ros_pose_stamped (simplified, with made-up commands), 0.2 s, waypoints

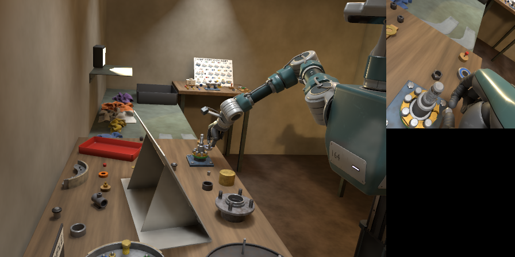R 260 -647 74, 15 0 -99, 0 -100 0, 1, tips 18 34 107, 19 56 108, 7 45 66, -10 41 58, -22 41 53. Base. Camera 599 636 555, -19 -94 -29, -98 17 8
pose: {position: {x: 0.2604, y: -0.6472, z: 0.0737}, orientation: {x: -0.997, y: -0.002, z: -0.075, w: 0.002}}
gripper: {position: 0.0013}
thumb: {thumb_x: 0.0177, thumb_y: 0.0339, thumb_z: 0.1067}
index: {index_x: 0.0192, index_y: 0.0558, index_z: 0.1079}
middle: {middle_x: 0.0066, middle_y: 0.0445, middle_z: 0.0658}
ring: {ring_x: -0.0100, ring_y: 0.0415, ring_z: 0.0583}
little: {little_x: -0.0215, little_y: 0.0408, little_z: 0.0530}
base: {forward: 0.0000, left: 0.0000, turn_left: 0.000}

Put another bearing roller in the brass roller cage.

pose: {position: {x: 0.2651, y: -0.6465, z: 0.0712}, orientation: {x: -0.997, y: -0.002, z: -0.073, w: 0.009}}
gripper: {position: 0.0000}
thumb: {thumb_x: 0.0183, thumb_y: 0.0370, thumb_z: 0.1046}
index: {index_x: 0.0196, index_y: 0.0529, index_z: 0.1062}
middle: {middle_x: 0.0066, middle_y: 0.0445, middle_z: 0.0659}
little: {little_x: -0.0212, little_y: 0.0408, little_z: 0.0530}
base: {forward: 0.0000, left: -0.0002, turn_left: 0.000}
